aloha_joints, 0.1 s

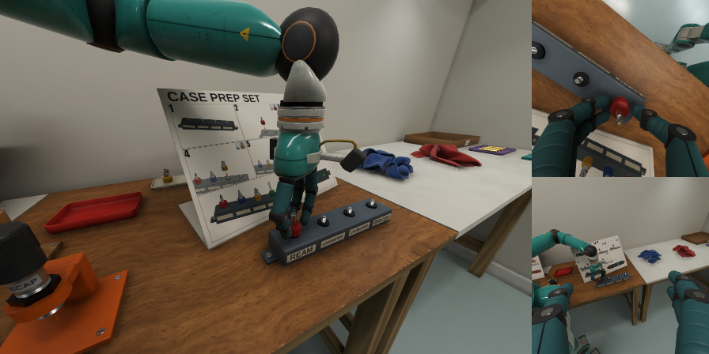R joints 33 60 52 138 -64 92 -72, 277 -248 430, 57 74 -35, 78 -62 -4, 126, tips 0 -75 146, 12 74 147, -12 74 147. L joints 83 64 -80 117 -94 78 -100, 391 184 60, 0 0 -100, -99 -15 0, 29, tips 0 24 145, 12 -23 147, -12 -22 147. Torso joints 485. Head 41 22. Camera 179 60 239, 70 60 -38, 65 -76 0
[1.441, 1.109, -1.402, 2.049, -1.643, 1.355, -1.743, 0.23, 0.000, 0.024, 0.145, 0.012, -0.023, 0.147, -0.012, -0.022, 0.147, 0.579, 1.051, 0.902, 2.410, -1.120, 1.603, -1.255, 1.00, 0.000, -0.075, 0.146, 0.012, 0.074, 0.147, -0.012, 0.074, 0.147, 0.485, 0.708, 0.391]

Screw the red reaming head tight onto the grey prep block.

[1.423, 1.111, -1.379, 2.055, -1.654, 1.364, -1.270, 0.24, 0.000, 0.024, 0.145, 0.012, -0.022, 0.147, -0.012, -0.022, 0.146, 0.580, 1.052, 0.903, 2.410, -1.119, 1.603, -1.254, 1.00, 0.000, -0.075, 0.146, 0.012, 0.074, 0.147, -0.012, 0.074, 0.147, 0.485, 0.707, 0.391]
